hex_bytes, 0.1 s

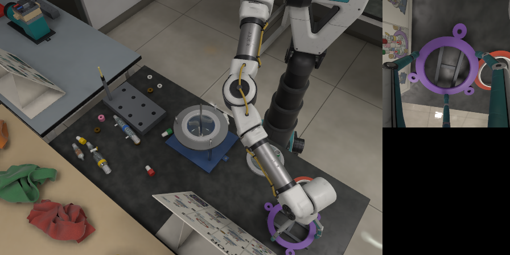R 329 1093 324, 0 100 1, 84 -1 55, 160, tips 0 -84 200, 75 45 200, -75 44 200. Base. Camera 1130, -2 82 57, 100 2 0

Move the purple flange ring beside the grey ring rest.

7FC80182C8008008002B7800800800800800800800800800800800800
